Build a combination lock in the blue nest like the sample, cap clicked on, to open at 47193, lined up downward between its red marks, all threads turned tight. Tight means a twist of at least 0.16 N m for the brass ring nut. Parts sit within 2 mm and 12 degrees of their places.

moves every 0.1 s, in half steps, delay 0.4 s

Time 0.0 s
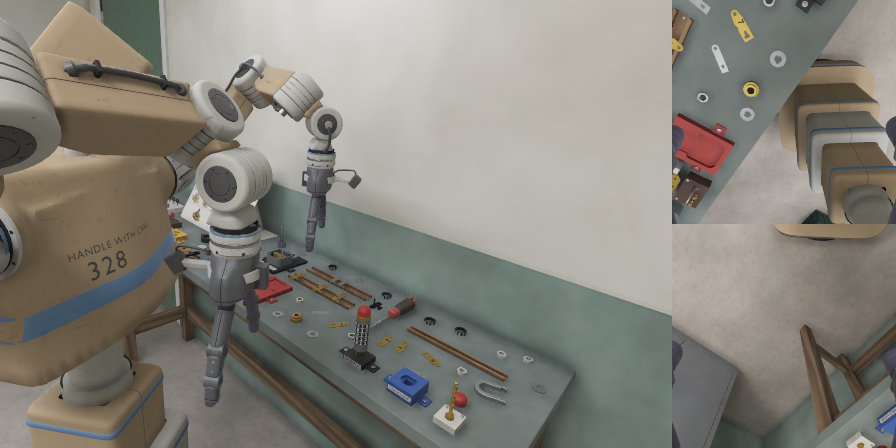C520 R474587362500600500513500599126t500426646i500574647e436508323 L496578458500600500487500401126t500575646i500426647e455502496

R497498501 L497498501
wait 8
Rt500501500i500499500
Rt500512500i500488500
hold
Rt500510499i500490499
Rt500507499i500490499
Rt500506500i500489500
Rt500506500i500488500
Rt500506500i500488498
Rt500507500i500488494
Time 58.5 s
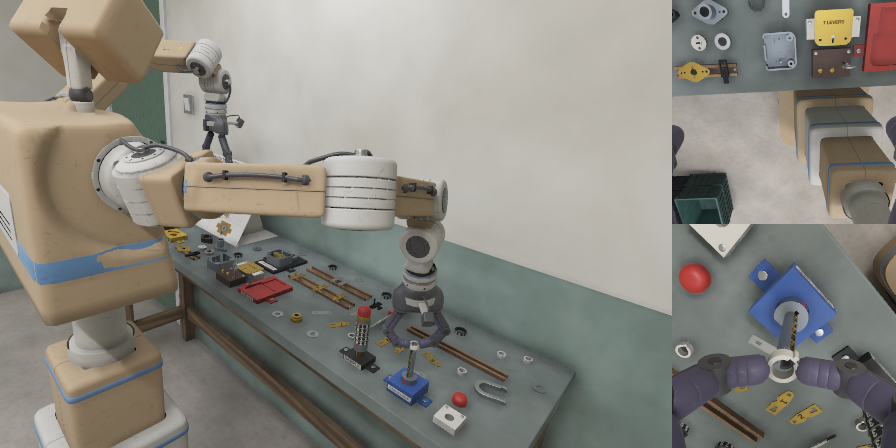C520 R548619417508599508400508501014t500484630i500514630e510532371 L418563542500600500572500430126t500575646i500426647e364491536

hold
hold
R496508499
R496522499
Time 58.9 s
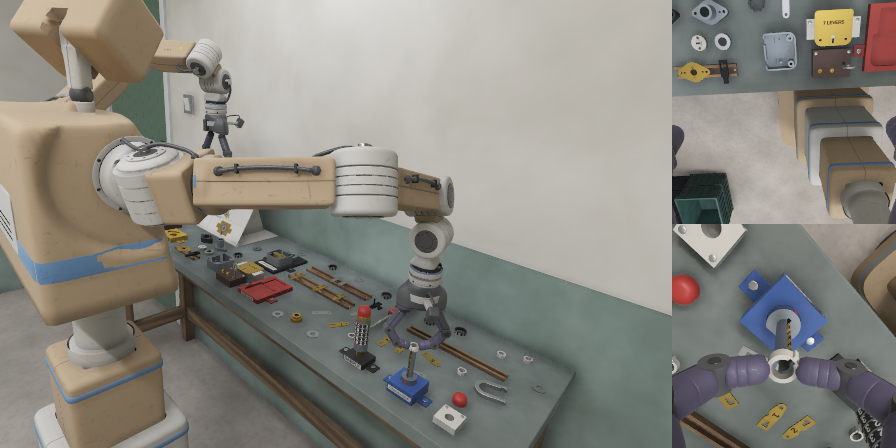C520 R547619417500600500400500501014t500484630i500514630e511531381 L418563542500600500572500430126t500575646i500426647e364491536

R498532499
R498536499
R496538499
R496536499
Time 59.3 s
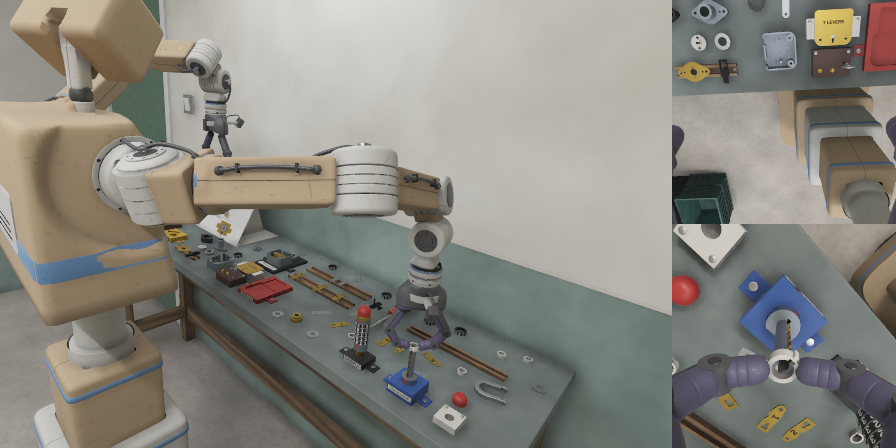C520 R547620416500600499400500501014t500484630i500514630e511531381 L418563541500600500572500430126t500575646i500426647e364491536

R496530499
R496522501
R496514501
R496508499
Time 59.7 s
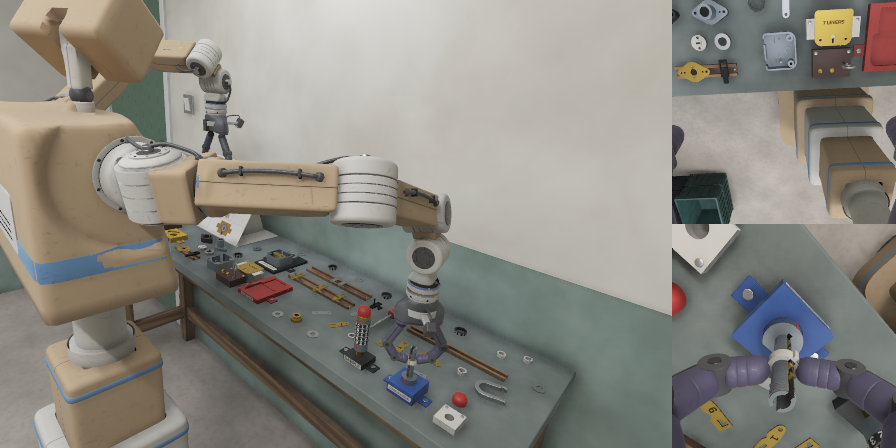C520 R547628416500600499400500501014t500484630i500514630e512536382 L418563542500600500572500430126t500575646i500426647e364491536

hold
R498498499
hold
hold
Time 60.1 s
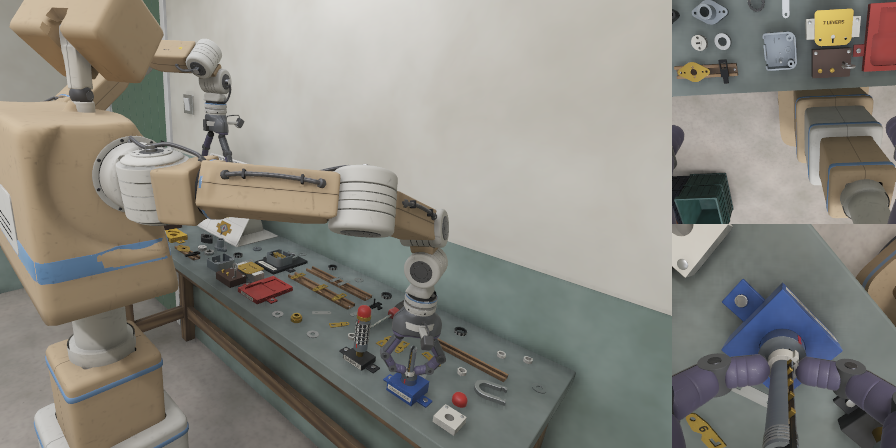C520 R547634416500600499400500501014t500484630i500514630e512539384 L418563542500600500572500430126t500575646i500426647e364491536

Rt500502499i500496498
Rt500501500i500499500
Rt500499500i500501500
Rt500497500i500503500
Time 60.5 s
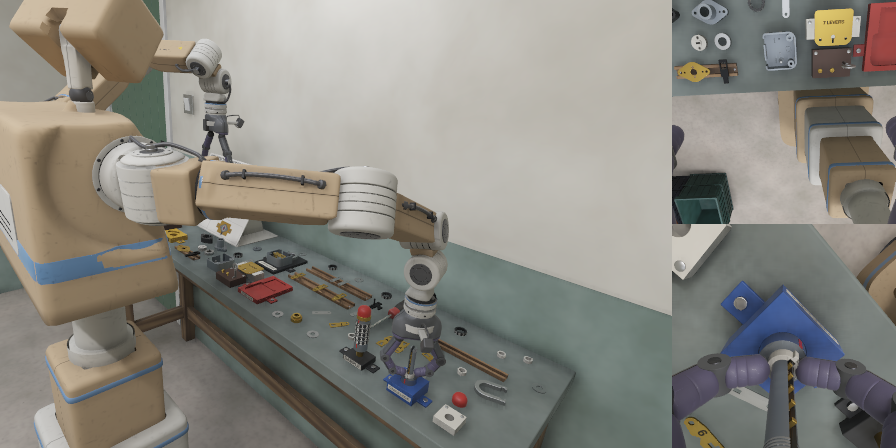C520 R547635416500600499400500501014t500484630i500514630e512539384 L418563542500600500572500430126t500575646i500426647e364491536

Rt500496500i500504500
hold
R496496501t500499500i500503500
hold
